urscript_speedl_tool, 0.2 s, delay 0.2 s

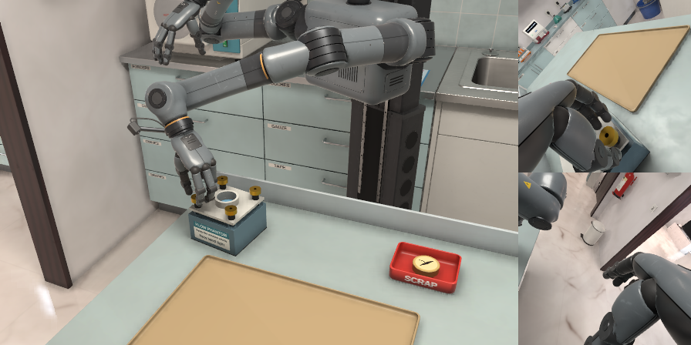R -216 382 1343, -1 100 0, -78 -1 -62, 96, tips 17 -13 122, 29 106 123, 6 107 125, -18 107 121. L -162 590 972, 1 100 1, -66 0 76, 36, tips 17 -21 123, 26 -74 124, 6 -73 124, -13 -40 66. Base. Camera 1570, -2 49 87, 100 3 0

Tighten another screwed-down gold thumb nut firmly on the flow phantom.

speedl(in_tool([0.000, 0.000, 0.000, 0.00, 0.00, 0.00]), a=5) # right
rq_move(0) # right
set_thumb([0.000, 0.000, 0.000]) # right
set_index([0.000, 0.000, 0.000]) # right
set_middle([0.000, 0.000, 0.000]) # right
set_ring([0.000, 0.000, 0.000]) # right
speedl(in_tool([-0.004, -0.001, 0.002, 0.00, 0.00, 0.14]), a=5) # left
rq_move(203) # left
set_thumb([-0.003, -0.010, 0.004]) # left
set_index([-0.003, 0.020, 0.002]) # left
set_middle([0.000, 0.020, 0.001]) # left
set_ring([0.000, 0.000, 0.000]) # left
set_base([0.000, 0.000, 0.00])
